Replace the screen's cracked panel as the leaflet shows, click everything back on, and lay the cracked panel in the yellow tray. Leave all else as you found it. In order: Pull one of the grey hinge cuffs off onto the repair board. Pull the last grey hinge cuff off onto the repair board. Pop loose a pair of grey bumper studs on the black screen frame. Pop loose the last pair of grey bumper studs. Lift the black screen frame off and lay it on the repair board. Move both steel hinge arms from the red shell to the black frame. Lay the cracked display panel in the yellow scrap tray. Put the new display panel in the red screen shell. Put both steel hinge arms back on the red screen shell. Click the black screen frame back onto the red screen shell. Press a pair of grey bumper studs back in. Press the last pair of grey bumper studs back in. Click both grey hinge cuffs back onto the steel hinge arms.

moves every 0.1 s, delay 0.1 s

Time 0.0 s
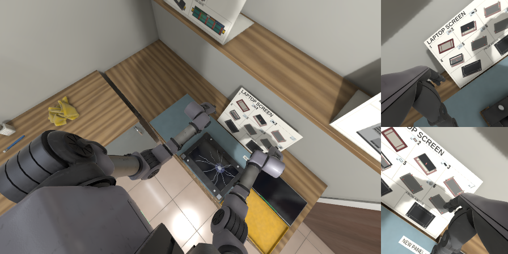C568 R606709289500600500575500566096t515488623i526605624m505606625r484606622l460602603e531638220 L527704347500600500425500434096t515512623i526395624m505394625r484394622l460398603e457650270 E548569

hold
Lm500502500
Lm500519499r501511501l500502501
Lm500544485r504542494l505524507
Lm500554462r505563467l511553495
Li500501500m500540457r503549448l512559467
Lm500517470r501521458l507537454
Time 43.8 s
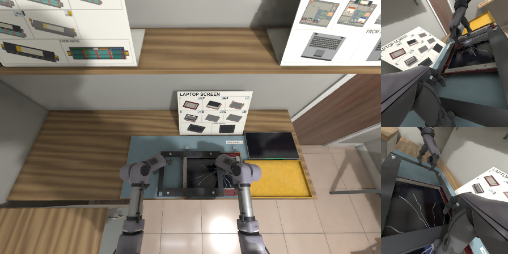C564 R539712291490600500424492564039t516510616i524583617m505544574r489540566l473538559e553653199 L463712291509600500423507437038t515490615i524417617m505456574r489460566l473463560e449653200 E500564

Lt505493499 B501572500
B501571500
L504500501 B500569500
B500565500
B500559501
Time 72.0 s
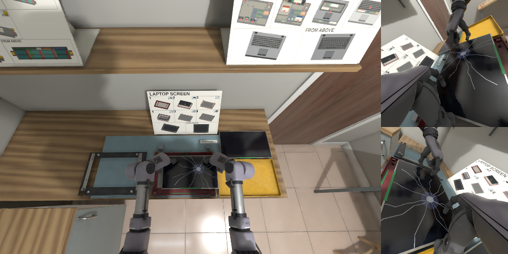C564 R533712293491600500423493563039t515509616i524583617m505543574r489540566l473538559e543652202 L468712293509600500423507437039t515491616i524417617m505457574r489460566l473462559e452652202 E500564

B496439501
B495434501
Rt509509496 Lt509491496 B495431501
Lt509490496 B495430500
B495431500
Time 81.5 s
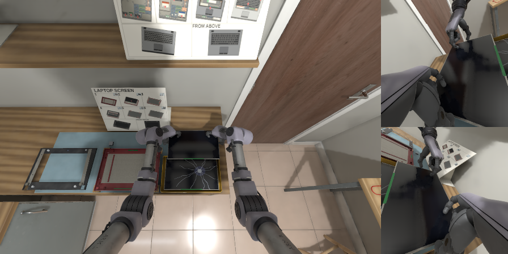C564 R537711330491600500424493564040t513509616i524583617m505543574r489540566l473538559e553645242 L473711330509600500423507436039t513491616i524417617m505457574r489460566l473462559e455644242 E500564

R489499449 L499500448
R489500448 L500499448t508493497
R489500446t508507497 L500499447
R489500450 L500500450
R490499458 L501500458t508492497
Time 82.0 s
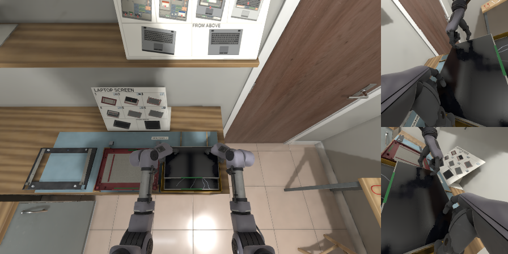C564 R534711303491600500424493564040t514509616i524583617m505543574r489540566l473538559e549652214 L470711304509600501423507437039t514491616i524417617m505457574r489460566l473462559e456652215 E500564

R491499470 L502499469
R493499485 L504498484t509492497
R494499495t509508497
hold
Lt509491496
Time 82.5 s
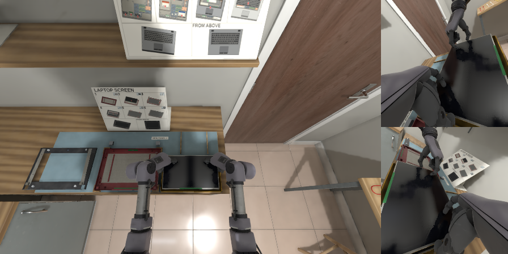C564 R533711292491600500423493564040t514509616i524583617m505543574r489540566l473538559e546652201 L469711293509600500423507437040t514492616i524417617m505457574r489460566l473462559e456652201 E500564

hold
hold
Rt509509497 Lt509491496 B500501500
Lt509490496 B500506500
Rt510509496 B501515500
B502526500
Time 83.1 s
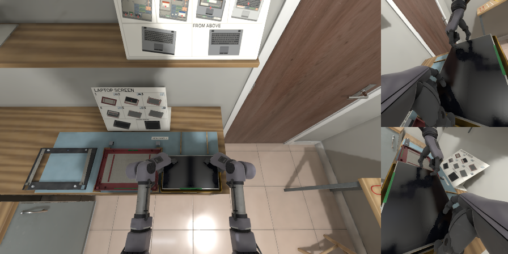C564 R534711292491600500423493564040t514509616i524583617m505543574r489540566l473538559e546652201 L469711293509600500423507437039t515491616i524417617m505457574r489460566l473462559e455652201 E500564

Rt510510496 B503537500
Lt510490496 B504546500
B504554500
B505560500
Rt509511496 Lt509489496 B505566500
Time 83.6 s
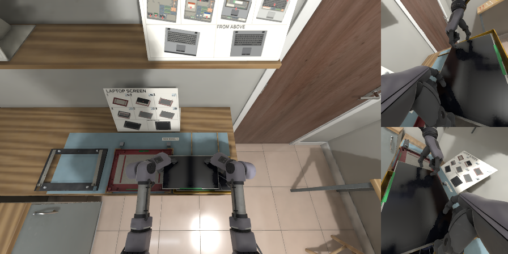C564 R533711292491600500423493564040t515509616i524583617m505543574r489540566l473538559e546652201 L469711293509600500423507437039t515491616i524417617m505457574r489460566l473462559e456652201 E500564

Lt509489496 B505569500
B505570500
B506568500
B506567500
Rt509512495 Lt509488496 B505562499
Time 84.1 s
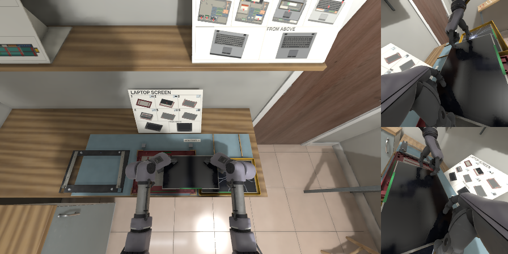C564 R533711292491600500423493564040t515509616i524583617m505543574r489540566l473538559e546652201 L469711293509600500423507437039t515491616i524417617m505457574r489460566l473462559e455652201 E500564

B504557499
B503551500
B503542500
L508499500 B503532500
B502521500
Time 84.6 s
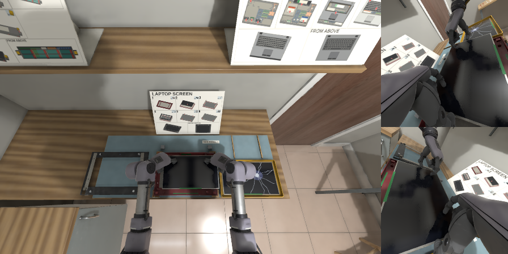C564 R533711292491600500423493564039t515509615i524583617m505543574r489540566l473538559e546652201 L469711293509600500422507437039t515491616i524417617m505457574r489460566l473462559e456652201 E500564

Lt509487495 B501511500
hold
R495499500
Rt510512496
hold
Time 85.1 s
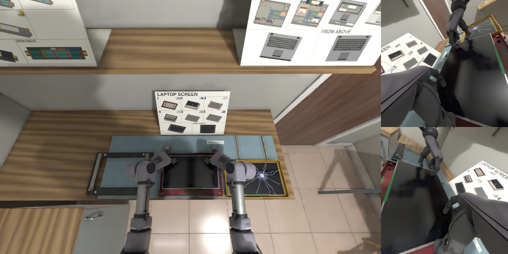C564 R533711292491600500423493564039t515510615i524583617m505543574r489540566l473538559e546652201 L469711293509600500422507437039t515491616i524417617m505457574r489460566l473462559e455652201 E500564

hold
hold
R495508501498502501500 L508508501498498498500
R496516502496502501500 L509517502496498498500
R495515502 L509517502t509487496
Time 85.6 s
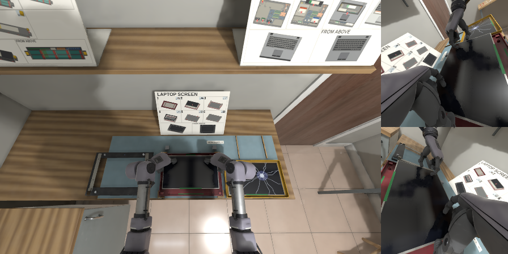C564 R534712292491600499423494564039t515510615i524583617m505543574r489540566l473538559e546652202 L469712293509600499422506437039t515491615i524417617m505457574r489460566l473462559e455652202 E500564

R494510501i500499500 L508511501
R493505499499502501500 L507506499499498497500
R493502500t509513497 L506504500
R491500501i500501500 L505501501
R491500501 L505499500
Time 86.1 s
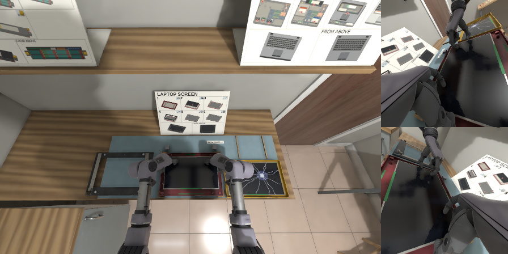C564 R534718293492600496423496564039t515509615i524582617m505543574r489540566l473538559e547652204 L469719293510599496422506437038t515490615i524417617m505457574r489460566l473462559e454652205 E500564

hold
R493500500 L506499500500498499500
R493501500500502502500
R493502500500502503500 L507499500500498500500
R494501499i500499500 L507499499
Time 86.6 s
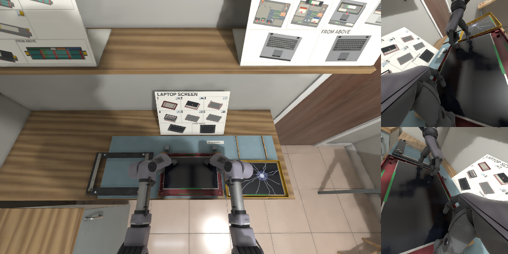C564 R534718293492600496423496564040t515509616i524583617m505543574r489540566l473538559e547652204 L469719293510599497422506437038t515490615i524417617m505457574r489460566l473462559e453652205 E500564

R494500498
L506499498
L507499499t509487497
R493500500t509514496 L507500500
R494501500 L507501500499498498500
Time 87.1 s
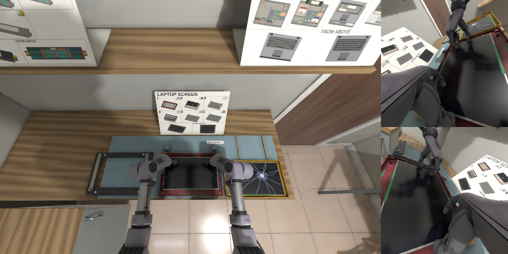C564 R534719292491600497423495564039t515509616i524583617m505543574r489540566l473538559e548652204 L469719292509600497422505437038t515490615i524417617m505457574r489460566l473462559e454652204 E500564

R494501501498502501500 L507501501498498498500
R494501501 L507501501
R493501501498502502500 L507501501498498499500
R493502501498502502500 L506501500497498499500
hold
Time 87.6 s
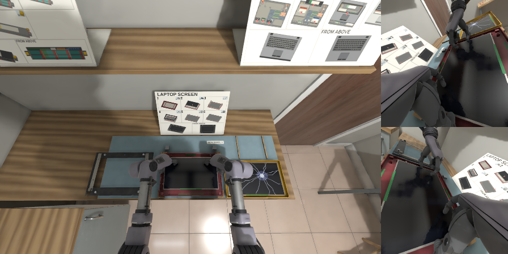C564 R534720292491599495423497564039t515509616i524583617m505543574r489540566l473538559e548652205 L469720293509600495422504437039t515491616i524417617m505457574r489460566l473462559e454652205 E500564

R493501500t509514496 L506501500
R497500499499502502500 L503500500
R500500500 L499499500
R504499500t508514496 L496499499t508486497
R506499500 L494499499
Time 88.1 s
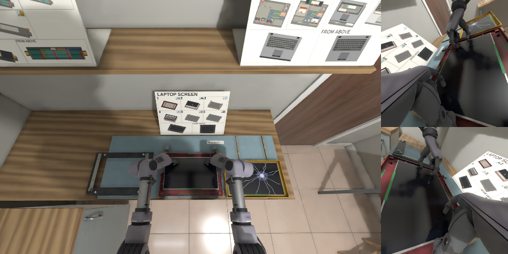C564 R535720292490599493423497564037t517511615i524583617m505543574r489540566l473538559e549653206 L468720293509599493423503437037t517489615i524417617m505457574r489460566l473462559e453652206 E500564

Rt504510498 L496499500t505490498
Rt502507499 Lt503493499
R500500500t495494502 Lt496506502
Rt493489503 Lt493511502
Rt494490502 Lt493510502
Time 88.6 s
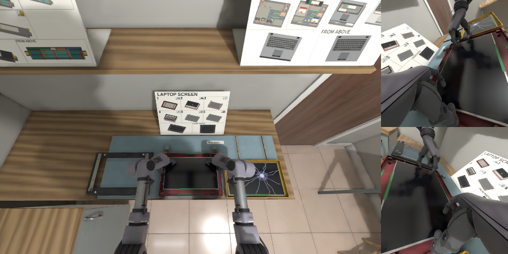C564 R536720292489599493424497565028t522521613i524582617m505543574r489540566l473538559e551653205 L467720293510599493423503436028t522480614i524417617m505457574r489460566l473462559e452653206 E500564

R500499500t497494501
R500496500 L500497500
R500492500 L499492500t499502500
R500485500 L499485500
R500481500 L500481500
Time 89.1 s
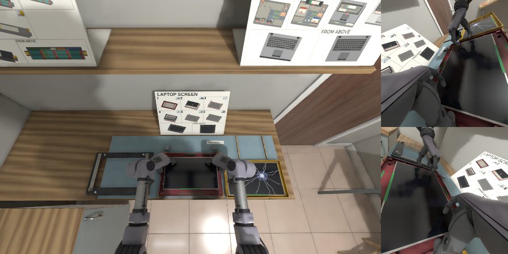C564 R536718292489599493424497565038t516510615i524582617m505543574r489540566l473538559e551653205 L467718293510599493424503436038t515489616i524417617m505457574r489460566l473462559e452653205 E500564

R500486500 L501486500
hold
hold
L500500500
R501499500t500502498i500499498 L500499500t500498498i500502498
R500497500t500505493i500495493 L500497500t500495493i500505493
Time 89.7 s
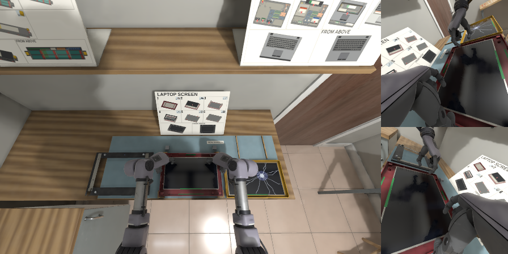C564 R536713292489599493424497565038t516510615i524582617m505543574r489540566l473538559e550653204 L467713293510599493424503436038t515490616i524417617m505457574r489460566l473462559e452652204 E500564

R500495499500499500500t500508493i500492493 L500495499500501500500t500492493i499508493
R500498496501493498500t499510496i499491496 L498498495501507501500t500490495i499509496
R502503492501486497500t500505500i500499500 L497503491501513502500t500495500i500501500
R502505489501483497500t500508498i499492497m500500499r500500499l500500499 L496505489501517503500t500492498i499508497m500500499r500500499l500500499
R502505489501483497500t500500499i500498500m500500501r500500501l500500501 L497505490501518504500t500499500i500502500m500500501r500500499l500500501
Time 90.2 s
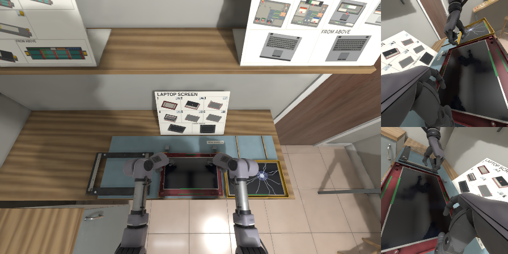C564 R537712291492599493418498557023t515521609i523573610m505543574r489540566l473538559e550653204 L466712291508599493418502443023t516480609i523427610m505457574r489460566l473462559e452653204 E500564

R502505489501483496500t500502500i500496500m500500501r500500501l500500501 L497505489501518504500t500497499i500504500m500500501r500500501l500500501
R502505489501482496500t501506499i500493498m500500499r500500499l500500499 L497506489501517503500t501494498i500507498m500500499r500500499l500500499
R502505488501485497500t500499500i500499500m500501500r500501500l500499500 L496505489501514503500t500502500i500501500m500499500r500500501l500500499
R502505489501489498500t500499500i500500501m500500501 L496505490501511503500t500501501i500500501l500500501
R501504493500494499500t499498501i500503502m500500501r500500501l500500501 L498503493500506501500i500497502m500500501r500500501l500500501
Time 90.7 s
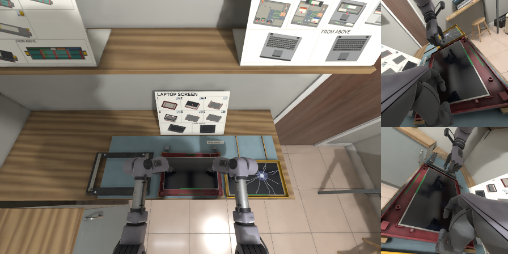C564 R538715285501600494405502530014t516526608i523565608m505544573r489540565l473538559e550653205 L464715285499600495404498471013t516474607i523435608m505456573r489460565l473462559e451653206 E500564

L500501497
hold
L501500500500500500500
hold
hold
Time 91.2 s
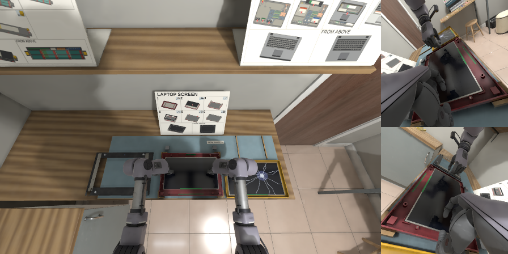C564 R538716283502600494403503525017t515524609i523568610m505544575r489540566l473538560e550653205 L463716283498600495403497476017t516476609i523432610m505456574r489460566l473462560e451653205 E500564

B500502500
B500508500
B500518500
B500529500
B500540500
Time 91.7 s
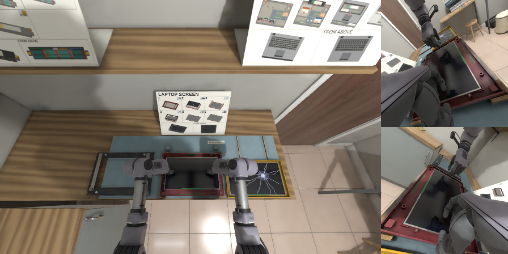C564 R539716283502600494403503525017t515524609i523568610m505544575r489540566l473538560e550653205 L464716283498600495403497476017t516476609i523432610m505456574r489460566l473462560e451653205 E500564

B501548500
L498500500 B501555501
R499500500 B501560501
B500565500
B500569500
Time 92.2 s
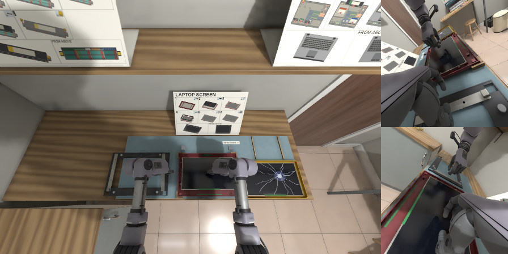C564 R538716283502600494403503525017t515524609i523568610m505544575r489540566l473538560e550653205 L463716283498600495403497476017t516476609i523432610m505456574r489460566l473462560e451653205 E500564

B501572500
B501570501
B501571500
B500569500
B500565500
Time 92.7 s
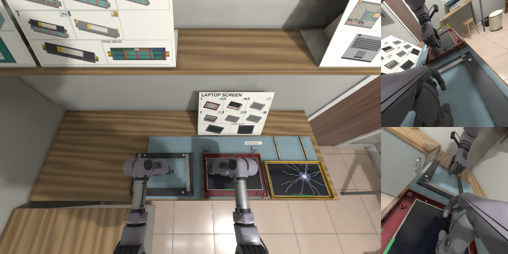C564 R539716283502600494403503525017t515524609i523568610m505544575r489540566l473538560e550653205 L463716283498600495403497476017t516476609i523432610m505456574r489460566l473462560e451653205 E500564

B501559501
B501552501
B501545500
B500535500
B500525500
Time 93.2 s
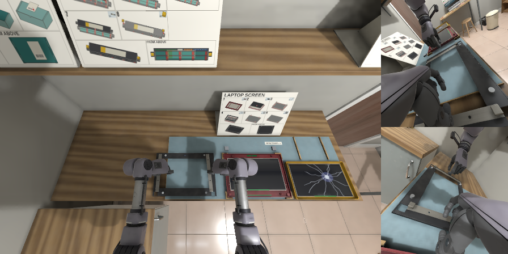C564 R538716283502600494403503525017t515524609i523568610m505544575r489540566l473538560e551653205 L463716283498600495403497476017t516476609i523432610m505456574r489460566l473462560e451653205 E500564

B500516500
hold
hold
hold
hold
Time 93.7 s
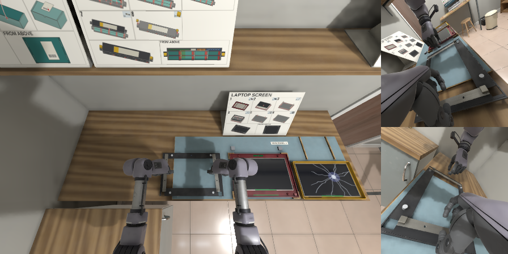C564 R538716283502600494403503525017t515524609i523568610m505544575r489540566l473538560e550653205 L463716283498600495403497476017t516476609i523432610m505456574r489460566l473462560e451653205 E500564

hold
hold
hold
R499509500500497500500 L500509501
R497517500500495500500 L501517501
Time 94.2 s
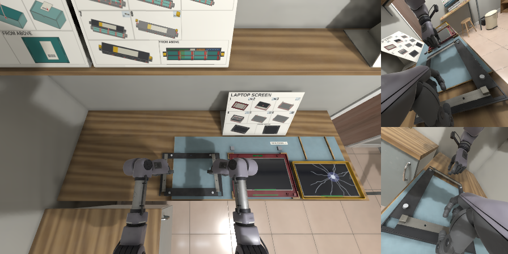C564 R538716283502600494403503525017t515524609i523568610m505544575r489540566l473538560e550653205 L463716283498600495403497476017t516476609i523432610m505456574r489460566l473462560e451653205 E500564

R497520500500495500500 L501520501500501500500
R498517500 L501517500
R500513500501499500500 L500513500
R500508500 L500508500
R500504500 L500504501
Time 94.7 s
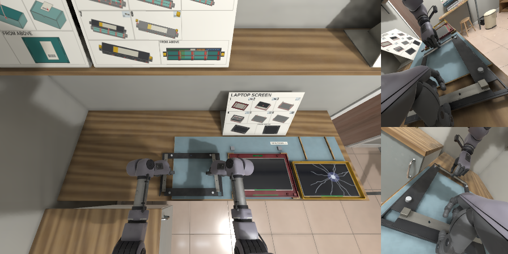C564 R537724283502600495402503519017t515524609i523568610m505544575r489540566l473538560e550653209 L464724284498600495403497477017t516476609i523432610m505456574r489460566l473462560e450653208 E500564

hold
hold
Lt499500500
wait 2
Rt500504500i500496500 Lt500496501i500504500
Rt500507500i499493500 Lt499493501i499507500
Rt500510500i499490499 Lt500490500i499510499
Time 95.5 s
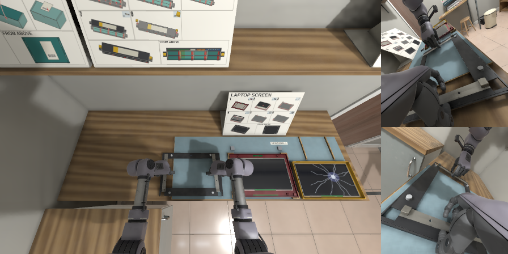C564 R538725283502600495402503519016t515525608i523567610m505544575r489540566l473538560e550653209 L464725284498600495403497477016t516475608i523433610m505456574r489460566l473462560e450653208 E500564

Rt500509500i499495499 Lt500491500i500505500
Ri499495500 Lt500493500i499505500
Rt500496499i500498499m500500499r500500499l500500499 Lt500503499i500502499m500500499r500500499
Rt501498498i500495497m500500497r500500497l500500498 L501502499t501502498i500505497m500500497r500500497l500500498
Rl500500497
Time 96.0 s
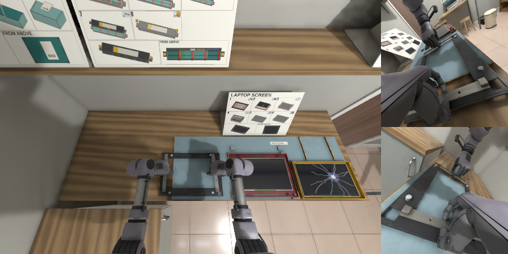C564 R537725283502600495402503519006t515531609i522560610m505544574r489540566l473538560e550653209 L464725284498600495403497477006t515469609i522440610m505456574r489460566l473462560e450653208 E500564

Rt501503499i500496499m500500497r500500497 L500500499t501497499i500505499m500500497r500500497l500500497
R500498500t500504499m500500497r500500497l500500498 L500498500t500495499m500500497r500500497
R500493499t500505499i500496499m500500497r500500497l500500498 L500493500m500500497r500500497l500500498
R500487500t500506498i499495498m500500497r500500497l500500498 L500487500t500494498i500505498m500500497r500500497l500500498
R500483500 L500483500
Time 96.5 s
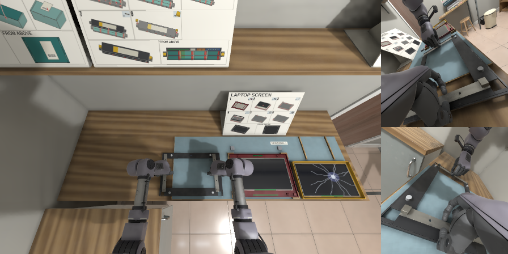C564 R537724283502600495402503519007t515529608i522558609m505544569r489540561l473538556e550653208 L464724284498600495403497477007t515471608i522442610m505456569r489460561l473462556e450653208 E500564

R500482500m500500497r500501497l500501498 L500482500m500500497r500499498l500500498
R500486500 L500486500
Rt501506498m500500497r500501498l500501498
R500498500 Lm500499498r500499499l500499499
Rm500501498r500501499l500501498
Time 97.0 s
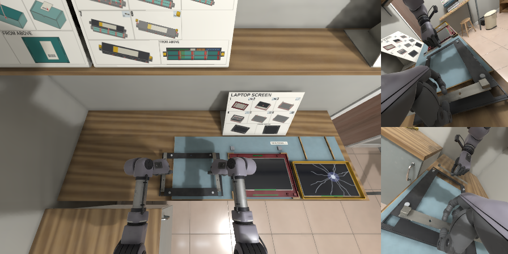C564 R537717283502600495402503519007t515529608i522558610m505544565r488541557l473539553e550653206 L464717284498600495403497477007t515471608i522442610m505456566r488459558l473462554e451653206 E500564

hold
Lr500499499l500499499
B500499500
B500495500
B500486500
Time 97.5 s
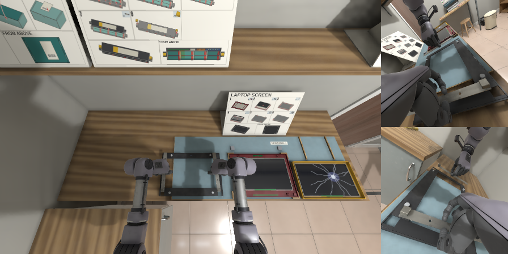C564 R537717283502600495402503519007t515529608i522558610m505545563r488542556l472540551e550653206 L464717284498600495403497477007t515471608i522442610m505455564r488457557l472461552e451653206 E500564

B500476500
B499466500
B499458500
B499449500
B500443500
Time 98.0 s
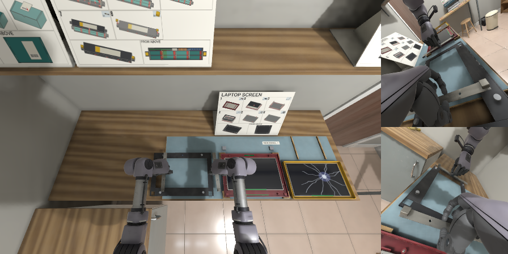C564 R537717283502600495402503519007t515529608i522558610m505545563r488542556l472540551e547653207 L464717284498600495403497477007t515471608i522442610m505455564r488457557l472461552e448653206 E500564

B500436500
B499433500
B499431500
B499430500
B499429499
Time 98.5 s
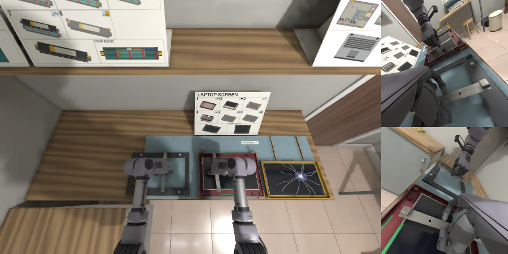C564 R537717283502600495402503519007t515529608i522558610m505545563r488542556l472540551e546653207 L464717284498600495403497477007t515471608i522442610m505455564r488457557l472461552e447653206 E500564

B499430499
B499434500
B499438500
B499444500
Lt501495499i499506497 B500452500
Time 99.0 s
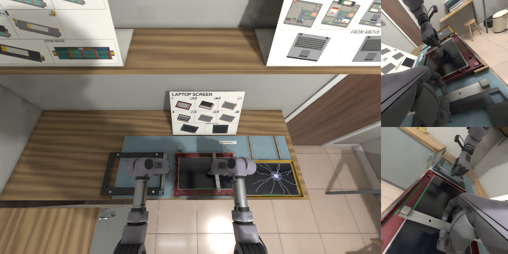C564 R538717283502600495402503519007t515529608i522558610m505545563r488542556l472540551e547653207 L464717284498600495403497477007t515471608i522442610m505455564r488457557l472461552e448653206 E500564

B500460500
L498499501 B500468500
B499477500
Lt501493497m500500499r500500499l500499499 B500488500
hold
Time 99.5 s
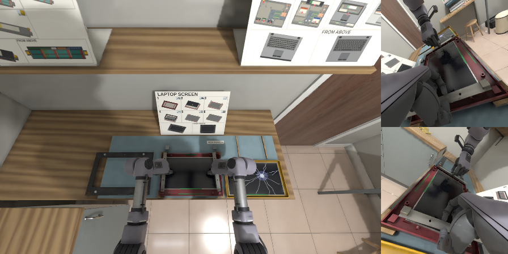C564 R538717283502600495402503519007t515529608i522558610m505545563r488542556l472540551e549653207 L464717284498600495403497477008t515472609i522443610m505455564r488457557l472461552e450653206 E500564

hold
hold
hold
hold
hold
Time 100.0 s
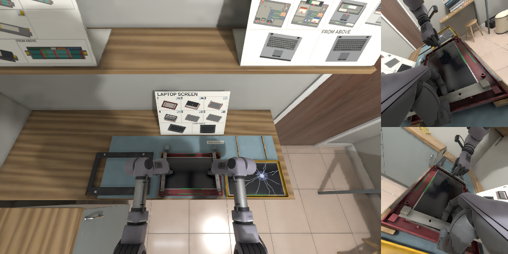C564 R537717283502600495402503519007t515529608i522558610m505545563r488542556l472540551e550653207 L464717284498600495403497477007t515471609i522443610m505455563r488457556l472460551e451653206 E500564

R505503494499503498500 L498503493499500502500
R511506488498506497500 L497506487498500504500
R510508487498505497500 L497508487498500503500
R506507493 L499507494
R501504500 L498504500
hold
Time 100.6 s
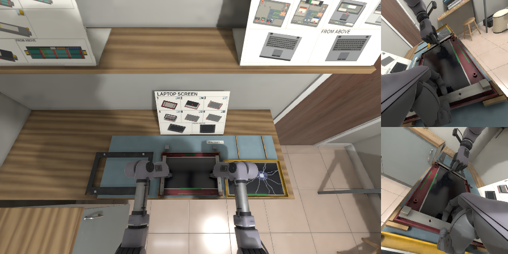C564 R541719279505600493403507525007t515529608i522558610m505545563r488542556l472540551e551653203 L463720280495600493403493477007t515471609i522443610m505455563r488457556l472460551e452653204 E500564

hold
hold
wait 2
L499500500
hold
hold
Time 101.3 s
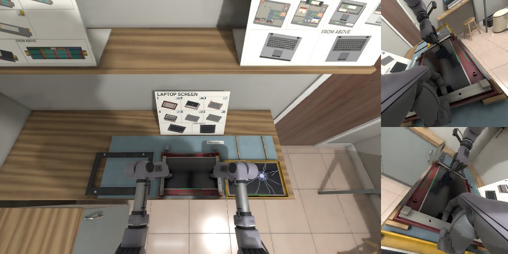C564 R541720279505600493403507525007t515529608i522558610m505545563r488542556l472540551e551653203 L462720280495600493403493477007t515471609i522443610m505455563r488457556l472460551e451653204 E500564

hold
R500501499500501500500 L500500500499500500500
R499502499 L500501500499500499500
R499503499 L500502500
R499502500 L499503500500500499500
R500502501 L500502500
